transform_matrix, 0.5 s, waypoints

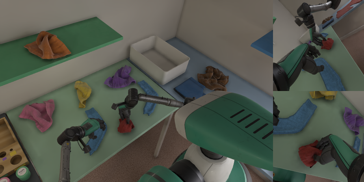R 518 -30 42, -38 6 -92, 91 -13 -39, 28, tips 14 25 124, 21 69 125, 4 68 125, -13 69 121, -28 71 109. L 521 149 79, 6 -35 -94, -16 92 -35, 40, tips 15 -20 124, 21 -75 125, 4 -74 125, -13 -75 122, -28 -77 109. Base. Camera 12 437 1015, 48 -50 -72, -65 -76 9
right matrix: 0.140 0.914 -0.382 0.518 0.990 -0.127 0.060 -0.030 0.006 -0.386 -0.922 0.042; gripper: 0.028; thumb: 0.014 0.025 0.124; index: 0.021 0.069 0.125; middle: 0.004 0.068 0.125; ring: -0.013 0.069 0.121; little: -0.028 0.071 0.109
left matrix: -0.986 -0.160 0.055 0.521 -0.169 0.923 -0.346 0.149 0.005 -0.350 -0.937 0.079; gripper: 0.040; thumb: 0.015 -0.020 0.124; index: 0.021 -0.075 0.125; middle: 0.004 -0.074 0.125; ring: -0.013 -0.075 0.122; little: -0.028 -0.077 0.109
base: 0.000 0.000 0.000

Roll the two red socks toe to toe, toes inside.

right matrix: 0.144 0.979 -0.144 0.526 0.990 -0.141 0.026 -0.032 0.005 -0.146 -0.989 0.043; gripper: 0.041; thumb: 0.015 0.018 0.124; index: 0.021 0.076 0.125; middle: 0.004 0.076 0.125; ring: -0.013 0.077 0.122; little: -0.028 0.079 0.109
left thumb: 0.015 -0.019 0.124
